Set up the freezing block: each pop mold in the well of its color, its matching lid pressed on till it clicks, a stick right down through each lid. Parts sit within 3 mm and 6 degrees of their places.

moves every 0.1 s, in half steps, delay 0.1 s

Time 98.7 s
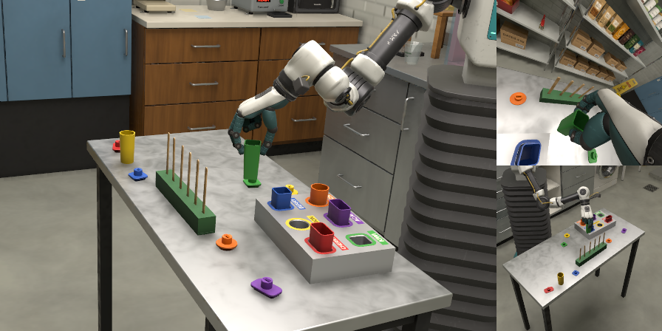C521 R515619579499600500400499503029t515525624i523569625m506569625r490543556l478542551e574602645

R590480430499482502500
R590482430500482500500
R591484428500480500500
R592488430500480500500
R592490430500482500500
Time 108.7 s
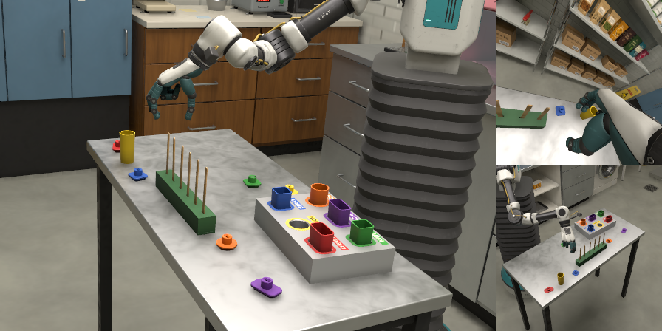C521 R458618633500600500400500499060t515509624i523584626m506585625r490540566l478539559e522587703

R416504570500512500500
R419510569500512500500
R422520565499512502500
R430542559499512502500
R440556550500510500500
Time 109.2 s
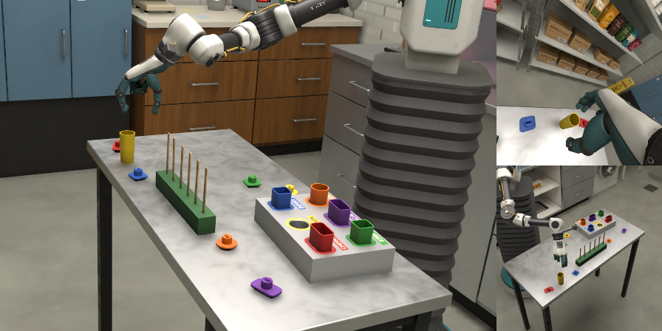C521 R437624650500600500401500510060t515509624i523584626m506585625r490540566l478539559e517578709

R467558530500508500500
R489546511
R502526501501502502500
R504508501
R504500501
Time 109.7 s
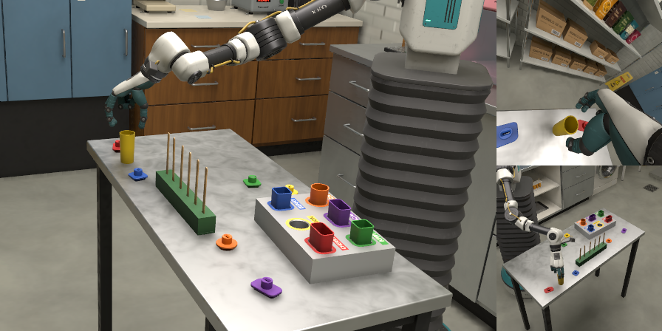C521 R432634654500600500401500514060t515509624i523584626m506585625r490540566l478539559e519583703

hold
hold
hold
R504506499
R504518501t500502500
R502532501t501507500i500498500m500498500
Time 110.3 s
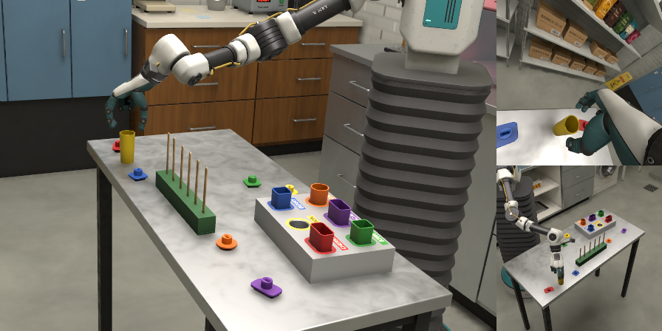C521 R432636654500600500401500514059t515510624i523584626m506585625r490540566l478539559e520584702

R502536501t500505500i500495500m500495500
R504532501i500496500
R504522501t500505500
Rt500499500m501500500
Rt500499500m500499500
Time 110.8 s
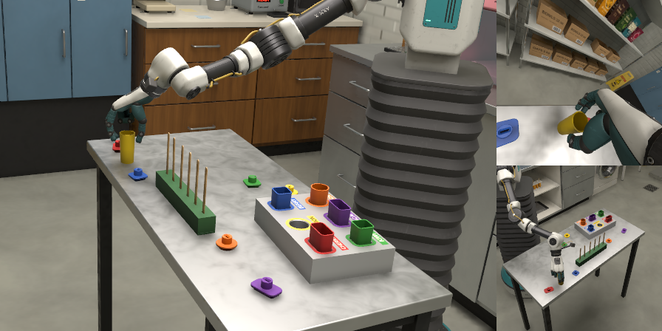C521 R431644654500600500401500514048t515516624i523580626m506580625r490540566l478539559e522587698

R504496501
Rt500504500i500495500m500495500
hold
Rt500504500i500495500m500495500
Rt500504500i500495500m500495500
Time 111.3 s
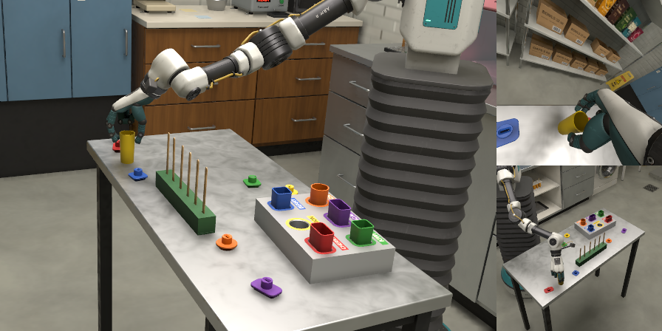C521 R431644654500600500401500514041t515519624i523575626m506575625r490540566l478539559e522587698

Ri500495500m500495500
Rt500504500i500495500m500495500
Rt500504500i500494500m500495500
Rt500499500i500499500m500500501
Rt501507499i500497499m500498499
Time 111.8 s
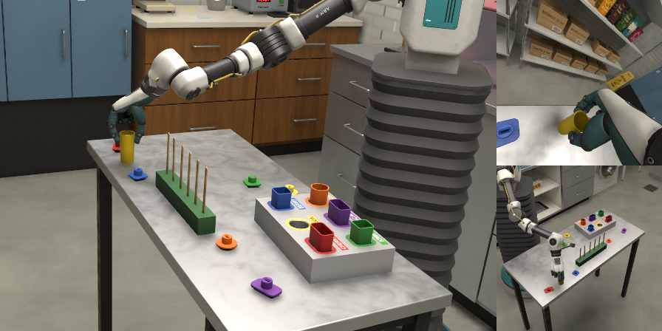C521 R431644654500600500401500514034t515520625i524569626m506569626r490540566l478539559e522587698

Rt501514497i499495498m500495498r500500497l501500497
Rt502519496i499492498m500493497
Rt501517496r500500497
Rt501517496i499490498m500492497r500500497l501500498
Rl501500498
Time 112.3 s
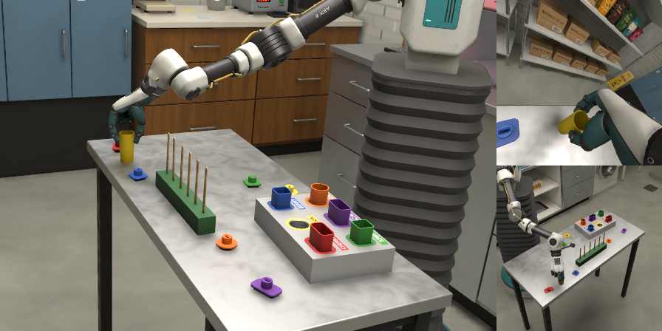C521 R431644654500600500401500514031t515523624i524569625m506569625r490540562l479539556e522587698

Rr500500497l500500498
Rr500500497l500500498
hold
R504492501r500501498l500501498
R503474503498498499500
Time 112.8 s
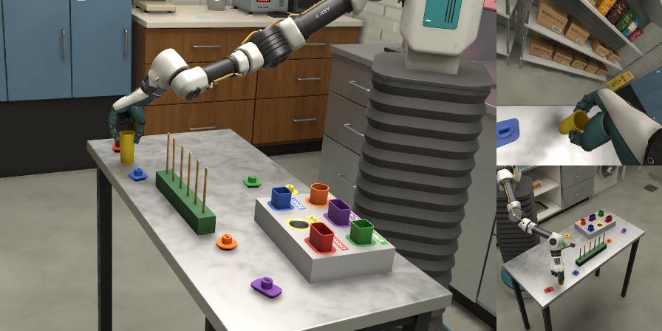C521 R431644654500600500401500514031t515523624i524569625m507569625r491540558l479540553e522587698

R503452503498496501500
R504420501499490502500t502517496r499501499l500501499
R507400498500484500500
R519388484500480500500
R535396470500480500500r500502499l500501499
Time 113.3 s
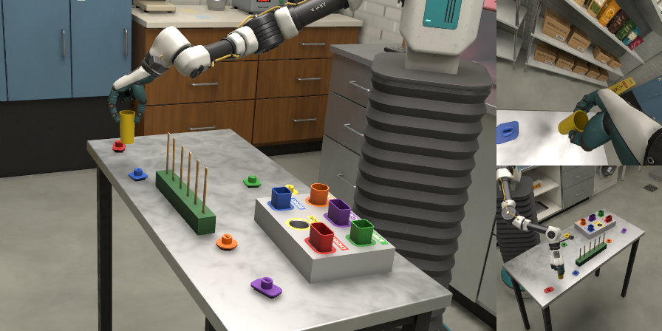C521 R432625653499600499400499504031t515523624i524569625m507569625r490541557l478541551e515575711

R555412453501482498500
R567426440501482498500
R573444431500482500500
R576454428500480500500
R581466425500480500500
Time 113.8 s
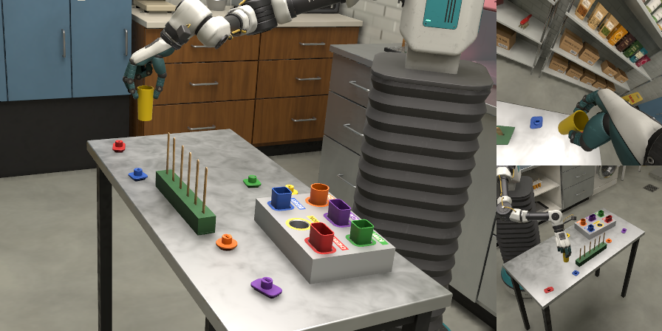C521 R446609639499600500401499489031t515523624i524569625m507569625r490543556l478542551e513568714

R582474423500482500500
R582482421500482500500
R583486419500480500500
R582490421500480500500
R584492422500482500500
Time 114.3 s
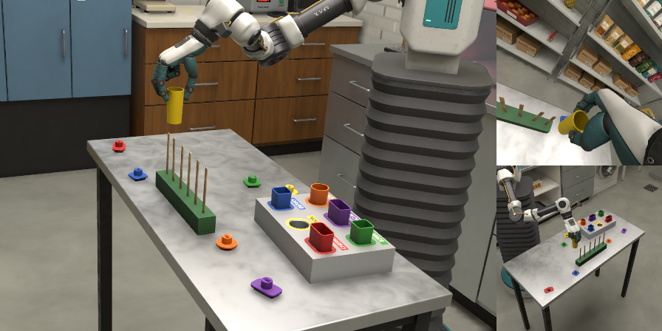C521 R467604619499600499404499472031t515523624i524569625m507569625r490543556l478542551e521585697

R584496422500482500500
R582496421500482500500
R582496421500482500500
R582496423500482500500
R583498424498480499500
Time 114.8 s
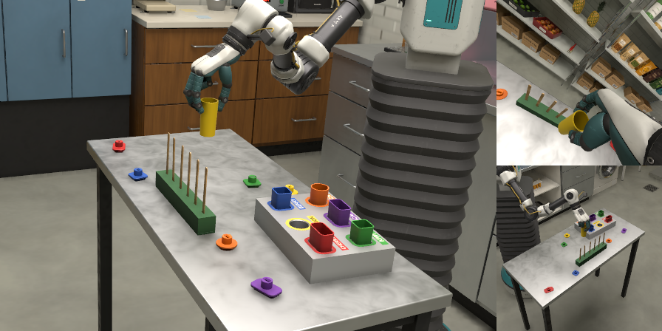C521 R490603596499600500410499456031t515523624i524569625m507569625r490543556l478542551e543597669

R583496424498480499500
R583496425500482500500
R582498423500482500500
R582504423500482500500
R582508423498482499500
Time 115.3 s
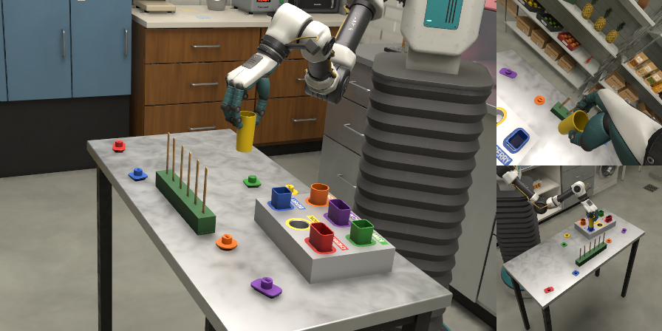C521 R510604576500600499419499441031t515523624i524569625m507569625r490543556l478542551e561596652

R582514423498482499500
R580520427498480501500
R577532430499482502500
R573546433500482500500
R561562444498482499500
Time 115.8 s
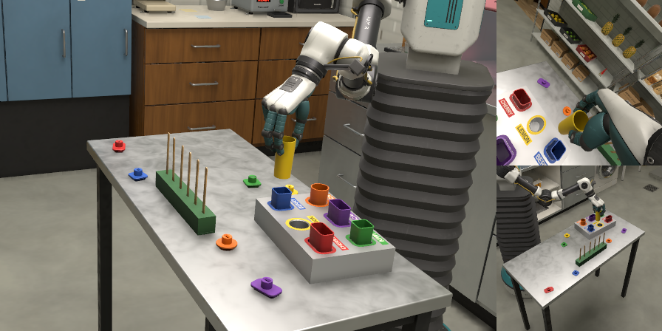C521 R528610558499600499429499430031t515523624i524569625m507569625r490543556l478542551e574594644

R547576459498482499500
R529570477498486499500
R513552491498492499500
R504528501498496499500
R501510502
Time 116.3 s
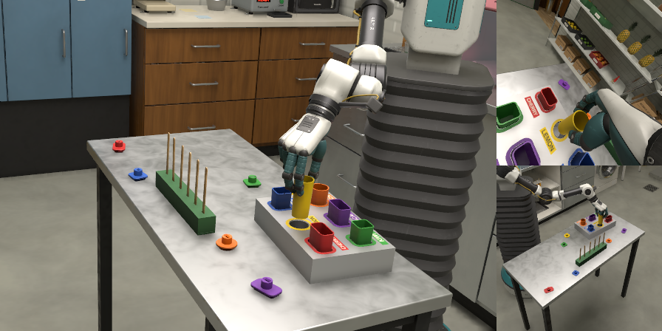C521 R536627550500600499438499422031t515523624i524569625m507569625r490543556l478542551e580594643

hold
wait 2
R503510503
R503526505
R503540505502500501500
R501544502
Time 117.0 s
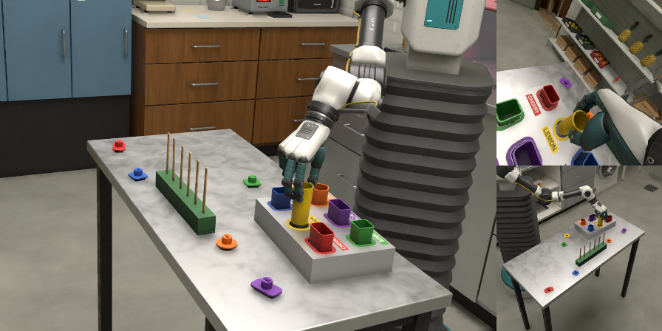C521 R536631550500600498438499422031t515523624i524569625m507569625r490543556l478542551e580595645

R501544502
R501540502
R502528501
R502518501
R501506502
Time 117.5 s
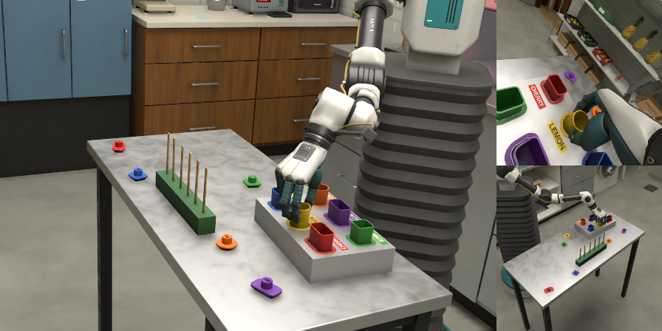C521 R536642550500600499438499422031t515523624i524569625m507569625r490543556l478542551e580596645

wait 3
Rt501509498i499495499m500496499
Rt500501500i500500501m500500501
Rt500498500i500502500m500502500
Rt500496500i500504500m500504500
R503500503t500495500i500507499m500507499r500499502l500499501
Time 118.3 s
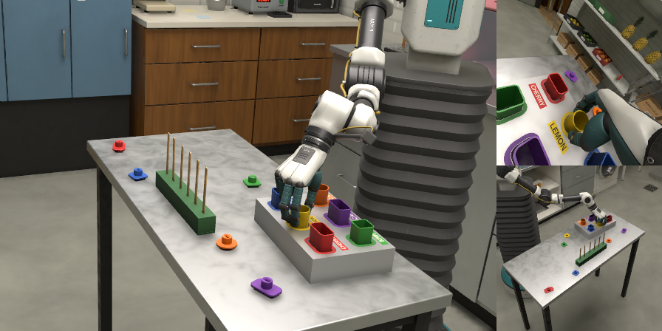C521 R536642550500600499438499422034t515521624i524570626m507570625r490543556l478542551e579596645

Rm500506500r500497503l501497503
Rt500499500r500498506l500499504
Ri500501500r500499504l500499503
Rl501499505
Rr500500502
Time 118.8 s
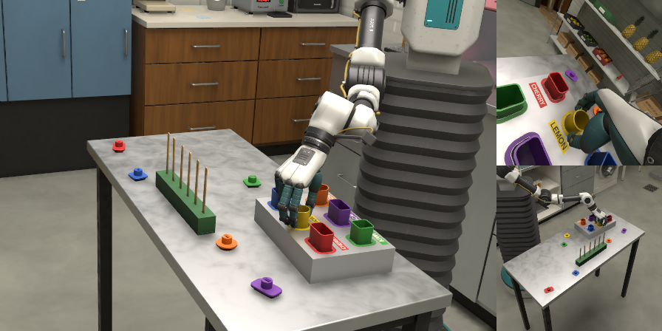C521 R536643551500600499438499422045t515517624i524577625m507577625r490540561l478540555e580596646

R502496501r500500502l501500504
Rr500500502l500500502
Rr500500502
R502494501r500500502
R502478501
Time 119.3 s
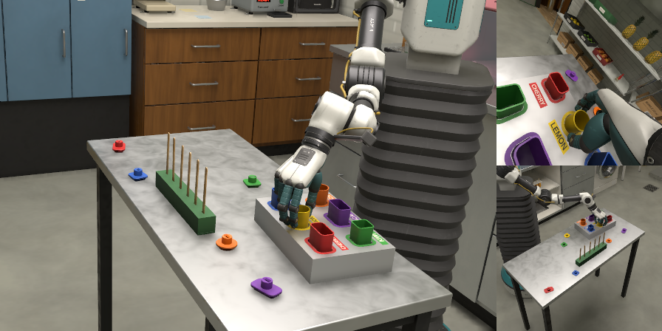C521 R536643550500600499438499422045t515517624i524577625m507577625r490540565l479539560e580596645

R504462501
R504452501
R503456503
R503470503
hold
